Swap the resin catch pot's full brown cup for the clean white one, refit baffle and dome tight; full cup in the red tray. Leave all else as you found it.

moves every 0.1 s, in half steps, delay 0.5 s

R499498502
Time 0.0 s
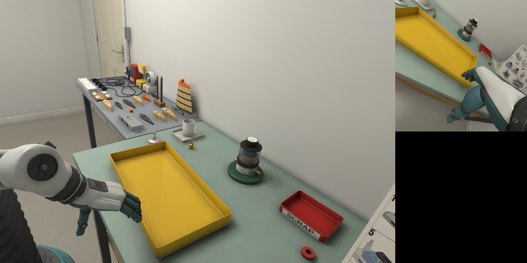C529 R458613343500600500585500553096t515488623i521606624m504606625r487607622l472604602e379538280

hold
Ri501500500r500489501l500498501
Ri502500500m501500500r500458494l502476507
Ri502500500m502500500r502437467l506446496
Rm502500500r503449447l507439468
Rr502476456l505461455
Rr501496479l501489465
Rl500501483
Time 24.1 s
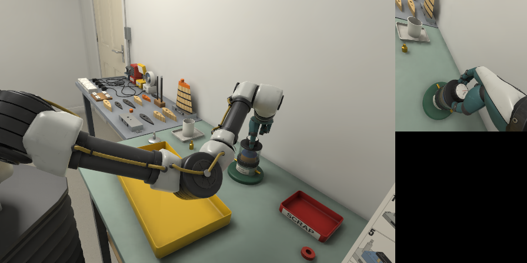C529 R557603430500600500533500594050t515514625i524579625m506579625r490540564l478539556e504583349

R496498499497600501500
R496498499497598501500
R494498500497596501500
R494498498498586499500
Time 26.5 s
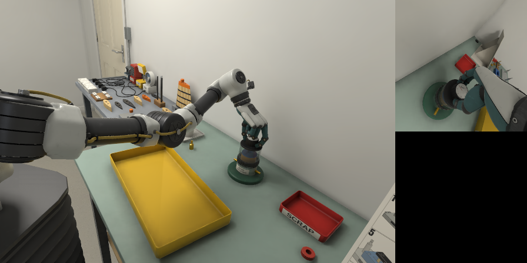C529 R557603431500600500579500439037t515522624i525573625m506573625r490540560l479540554e482578392

R498496499502400501500
R498498499502400501500r500501499
R496498501502400501500
R496498501499406502500
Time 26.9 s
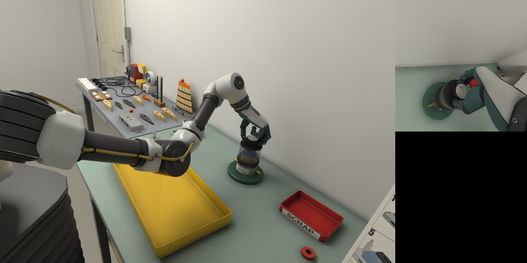C529 R557602430500600500600500495037t514521624i525573625m506573625r490541557l478541552e487592376

R496498501499410502500
R496498501502414501500
R498498499502416501500
R498498499500422500500
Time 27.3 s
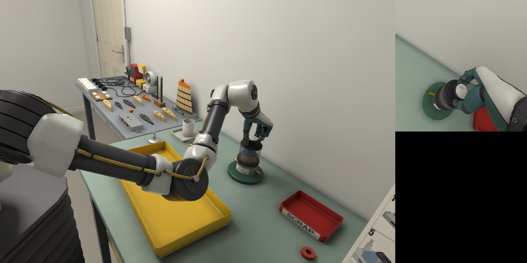C529 R557602430501600500577500564037t515521624i525573625m506573625r490542556l478542551e499590355

R496498501500430500500t503526492i497486496
R494498500500454500500t501513498i499493499m500494499
R494498500500484500500t499500500i501500500m500501500
R494498498500502500500t500498500i501503500m500503500
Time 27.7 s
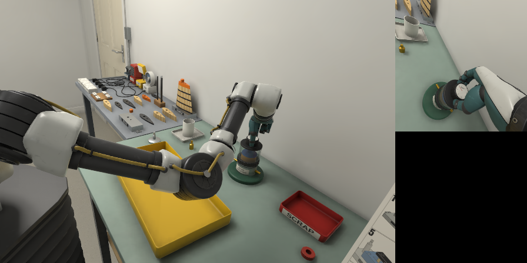C529 R557602430500600500521500598037t514521624i524573625m506573625r490542556l478542551e504582351

Rt500497500i500505500m500505500
R497498497500520500500t500495500i500507500m500507500r500499502l500499501
R499498497498546499500t501496500i499504500m500504500r500499504l501497503
R498498495498568499500l501498505
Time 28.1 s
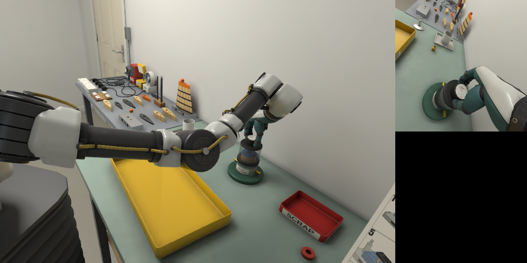C529 R558602431500600500474500597037t515520624i524572625m506572625r490542556l478542551e502573365

R498498495501580498500r500499506l500499503
R497498497501586498500t500501500l500500502
R496498499500592500500r500499505l500500502
R497498501500598500500r500500502
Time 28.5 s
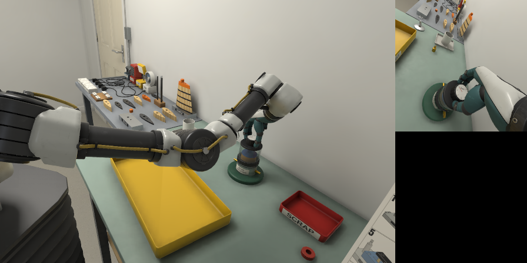C529 R557602431500600500479500598046t514516624i525577625m506577625r490542556l478541551e503575363

R498498499500604500500r500500502
R498498499501610498500l500500502
R499498497498614499500
R498498499498614499500
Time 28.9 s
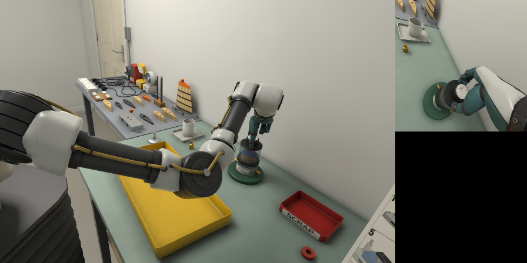C529 R557602430500600500532500595051t515514624i524579625m506579625r490540563l478539556e504583350

R496498499498610499500m500500501l501500501
R494498498498602499500
R495498496498594499500
R497498497498582499500
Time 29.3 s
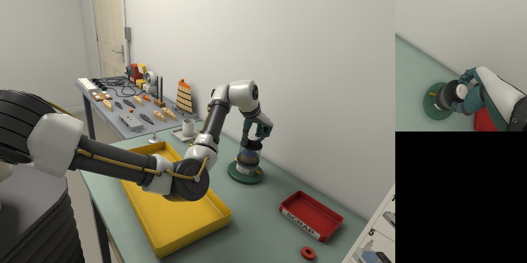C529 R557602431500600501587500548050t515514624i524579625m506579625r490540566l478539558e496592359

R497498497498564499500t500505500i500495500m500494500
R495498496498538499500
R495496496500518500500t500505500i500495500m500494500
Rt500504500i500495500m500494500
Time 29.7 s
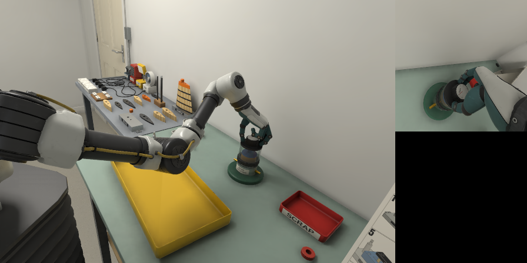C529 R557602431500600501596501472050t515514624i524579625m507580625r490540566l479539559e485588382

Rt500504500i499500500m499499500
Rt501508499i499496500m499495499r500500499
R494498498500490500500t502519496i499491498m499491497r500500497l500500498
R496498499500468500500t503528492i499485497m500485495
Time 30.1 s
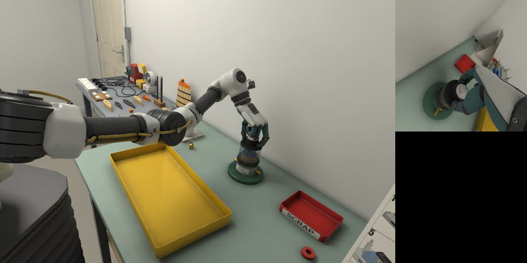C529 R557602431500600500574500433043t515518624i524575625m507576626r490540566l479539559e482575394

R497496497500444500500t502527492i499485496r500500497l501500497
R499496497500424500500t501528492i498483496m500484495r500500497
R499496497500414500500i498484496l501501498
R498496499500404500500r500500497l500500498
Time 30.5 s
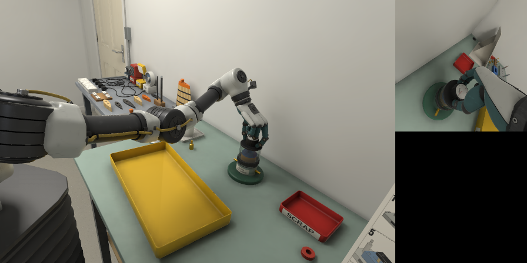C529 R557602431500600500572500431040t515519625i523575626m506575626r490540566l479539559e482574394

R498496499500402500500
R498496499502398501500r500500497l500500498
R496496499502396501500
R496496499500396500500
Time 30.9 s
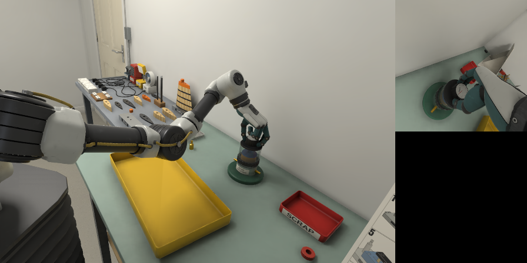C529 R557602431500600500592500461037t516521624i524573625m506573625r491540562l479539556e484586386

R496494499500398500500t501528491r499501498l500501498
R496494499502404501500
R498492499504408501500
R498490499502418501500
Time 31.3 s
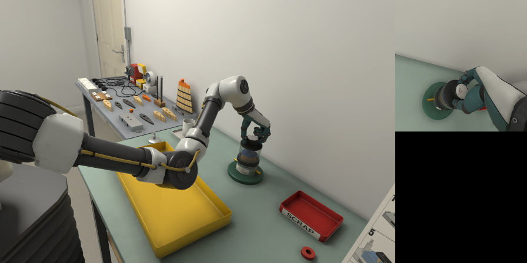C529 R557602431500600500595500531037t515521624i524573625m506573625r491540559l479539554e493593366

R496490499502430501500r500502499l500501499
R496490501502454501500
hold
R496490499501496498500
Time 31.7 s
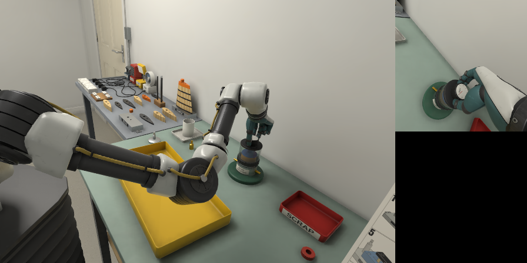C529 R557602430500600499550501587037t515521624i524573625m506573625r490541557l479540552e503585350

Ri499487497m500487496
hold
R494496498500500500500
hold
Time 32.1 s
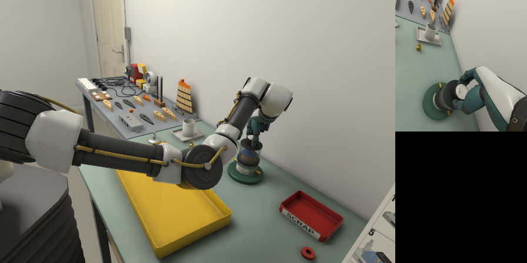C529 R557602431499600500502500600037t515520624i524572625m506572625r490542556l478541551e504579355

hold
hold
hold
R496496499
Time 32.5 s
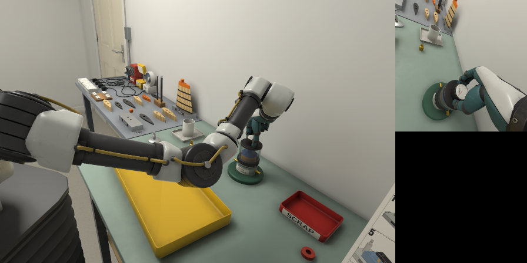C529 R557602431500600500500500600037t515520624i524572625m507572625r490543556l478542551e504579356

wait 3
R496492499500504500500t501518496i499492498m500492497
R496490501500508500500t500503500i500499500m500498500
Rt500498500i500502500m500502500
R496492499501508498500t501497500i500504500m500504500
R497494497501526498500t501495500i500507500m500507500r500499502l500499501
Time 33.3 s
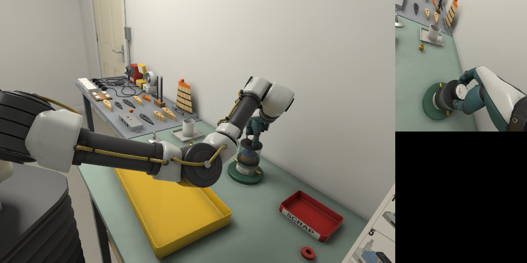C529 R557602431500600500499500600037t514520624i524572625m507573625r490543556l478542551e504579356

R497498497500550500500i500505500m500505500r500497503
R499500497500572500500t501498500r500498506l500499504
R499502497500584500500t501501500r500499504
R496500499502580501500i499500500r500500503l501499506
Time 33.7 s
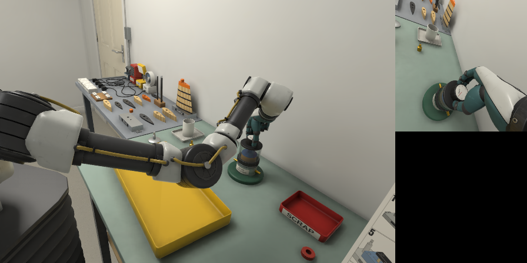C529 R557601431500600500503500600042t513517625i524573625m507574626r490543556l478542551e504579355

R496500499500570500500t500503500i499498500m500497500r500500505l501499506
R496498499500550500500t500505500i500495500m500494500l501499504
R496498499500528500500t500505500i500495500
Rt500505500i500495500m500494500
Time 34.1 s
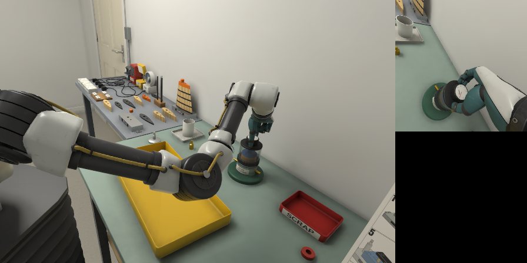C529 R557602431500600500542500591051t514513625i524578625m507579626r490540560l478540553e504583350

Rt501505500i500495500m500499500
Rt501501500i500499500m499498499
Rt501512498i499495499m499493498r500500499l500500499
R496498499500482500500t502523494i499490497m499488496r500500497l500500497
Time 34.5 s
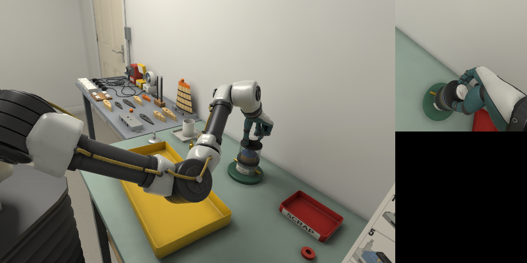C529 R557602431500600501577499564044t514516625i524575625m507576626r490540565l479539559e499590354

R496496499500454500500t502529492i498486497m500485496l501500497
R499494497500430500500m500486495r500500497
R499494497500416500500t502528492i498485497m500485495r500500497l501501498
R498492499500414500500t501528492l500500498
R498492499500420500500r500500497l500500498
